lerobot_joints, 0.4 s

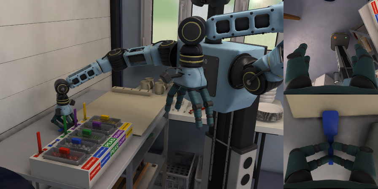R joints 70 62 -95 54 -84 66 43, 488 -536 15, 0 0 -100, -62 78 0, 3, tips 19 -10 109, 19 10 109, -19 10 109, -19 -10 109. L joints -10 131 33 126 -47 80 -41, 347 220 338, 0 0 -100, 0 -100 0, 112, tips 19 66 131, 19 -66 131, -19 -66 131, -19 66 131. Torso joints 783. Base. Camera 805 739 619, -49 -81 -32, -86 51 1
{"right_j1.pos": 70.2, "right_j2.pos": 62.0, "right_j3.pos": -95.1, "right_j4.pos": 54.0, "right_j5.pos": -83.9, "right_j6.pos": 65.8, "right_j7.pos": 42.7, "right_grip.pos": 3, "right_thumb_x.pos": 18.6, "right_thumb_y.pos": -9.7, "right_thumb_z.pos": 108.9, "right_index_x.pos": 18.6, "right_index_y.pos": 9.9, "right_index_z.pos": 109.3, "right_middle_x.pos": -18.6, "right_middle_y.pos": 10.0, "right_middle_z.pos": 108.8, "right_ring_x.pos": -18.6, "right_ring_y.pos": -9.8, "right_ring_z.pos": 108.7, "left_j1.pos": -10.5, "left_j2.pos": 130.6, "left_j3.pos": 33.1, "left_j4.pos": 126.5, "left_j5.pos": -47.4, "left_j6.pos": 79.8, "left_j7.pos": -41.5, "left_grip.pos": 100, "left_thumb_x.pos": 18.6, "left_thumb_y.pos": 66.1, "left_thumb_z.pos": 131.0, "left_index_x.pos": 18.6, "left_index_y.pos": -66.1, "left_index_z.pos": 131.0, "left_middle_x.pos": -18.6, "left_middle_y.pos": -66.1, "left_middle_z.pos": 131.0, "left_ring_x.pos": -18.6, "left_ring_y.pos": 66.1, "left_ring_z.pos": 131.0, "t1.pos": 782.8, "forward.pos": 0.0, "left.pos": 0.0, "turn_left.pos": 0.0}

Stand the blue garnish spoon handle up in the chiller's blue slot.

{"right_j1.pos": 69.0, "right_j2.pos": 68.5, "right_j3.pos": -94.3, "right_j4.pos": 58.9, "right_j5.pos": -83.8, "right_j6.pos": 65.4, "right_j7.pos": 19.8, "right_grip.pos": 0, "right_thumb_x.pos": 18.6, "right_thumb_y.pos": -5.9, "right_thumb_z.pos": 106.7, "right_index_x.pos": 18.6, "right_index_y.pos": 3.1, "right_index_z.pos": 104.8, "right_middle_x.pos": -18.6, "right_middle_y.pos": 3.9, "right_middle_z.pos": 104.5, "right_ring_x.pos": -18.6, "right_ring_y.pos": -4.1, "right_ring_z.pos": 105.2, "left_j1.pos": -10.5, "left_j2.pos": 130.6, "left_j3.pos": 33.1, "left_j4.pos": 126.5, "left_j5.pos": -47.4, "left_j6.pos": 79.8, "left_j7.pos": -41.5, "left_grip.pos": 100, "left_thumb_x.pos": 18.6, "left_thumb_y.pos": 66.1, "left_thumb_z.pos": 131.0, "left_index_x.pos": 18.6, "left_index_y.pos": -66.1, "left_index_z.pos": 131.0, "left_middle_x.pos": -18.6, "left_middle_y.pos": -66.1, "left_middle_z.pos": 131.0, "left_ring_x.pos": -18.6, "left_ring_y.pos": 66.1, "left_ring_z.pos": 131.0, "t1.pos": 782.8, "forward.pos": 0.0, "left.pos": 0.0, "turn_left.pos": 0.0}
